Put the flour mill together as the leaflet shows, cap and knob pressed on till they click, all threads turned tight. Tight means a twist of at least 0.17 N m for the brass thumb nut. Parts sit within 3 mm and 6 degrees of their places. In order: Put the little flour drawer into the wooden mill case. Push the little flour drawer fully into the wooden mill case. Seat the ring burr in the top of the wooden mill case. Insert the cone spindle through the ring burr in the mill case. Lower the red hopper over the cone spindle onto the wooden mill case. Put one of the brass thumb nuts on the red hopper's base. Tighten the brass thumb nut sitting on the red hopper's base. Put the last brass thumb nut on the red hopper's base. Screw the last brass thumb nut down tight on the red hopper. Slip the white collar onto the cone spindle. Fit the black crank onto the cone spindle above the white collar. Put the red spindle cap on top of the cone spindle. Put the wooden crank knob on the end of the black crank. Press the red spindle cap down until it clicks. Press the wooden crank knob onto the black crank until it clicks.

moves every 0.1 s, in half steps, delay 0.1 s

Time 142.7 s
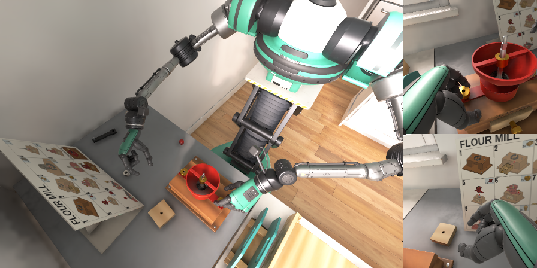C556 R456660321550571450428501431023t515520624i515573625m506543574r490540566l479539560e487624439 L525666302456586526564509577027t515480624i515420626m507456574r490460566l479461560e645608308

L511500523i501511499
L519500509i499499500
L515500489i499494500e512488497
L509500475e506486494
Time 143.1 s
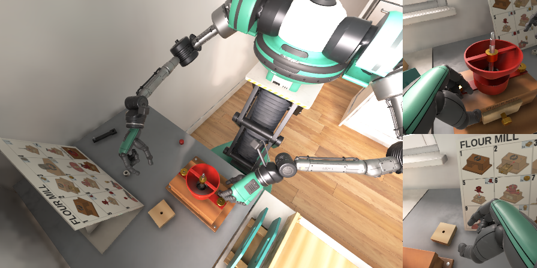C556 R456660321550571449428501431023t515520624i515573625m506543574r490540566l479539560e487624439 L527666306456586526564509577021t515480624i516432625m507456574r490460566l479461560e647609309

L506500472e506486494
L512502469i499496501
L518502463i498492501
L520504459i497489502
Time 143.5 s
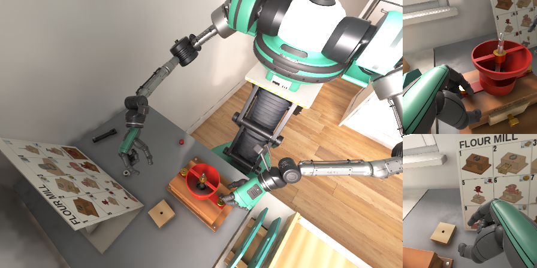C556 R456660322550570449428501431023t515520624i515573625m506543574r490540566l479539560e487624439 L529666302456586527565509576018t515480624i517437624m507456574r490460566l479461560e648607308

L514504455i496484502
L504506458i496481503
L486504473i496480502
L479500491i500498500
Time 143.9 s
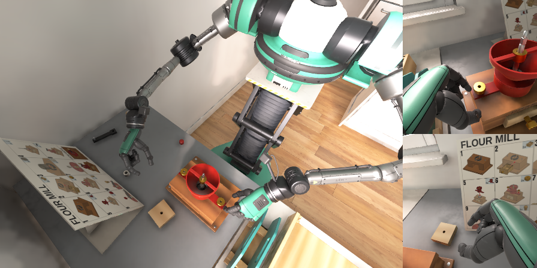C556 R457660321550571449428501431023t515520624i515573625m506543574r490540566l479539560e487624439 L531666294456586526564509577026t515480624i514422626m507456574r490460566l479461560e650604307

L487498511i502506500
L493498526
L494500530
L488500529i501504499
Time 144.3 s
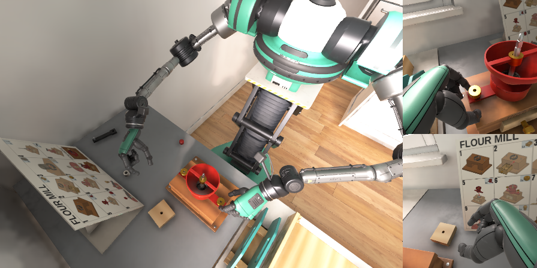C556 R456660321550570449428501431023t515520624i515573625m506543574r490540566l479539560e487624439 L528666296456586526563509577026t515480624i514421626m507456574r490460566l479461560e647605307

L482500535i502508499
L482500539i502512499
L488500543i503516499
L500498536i502517499
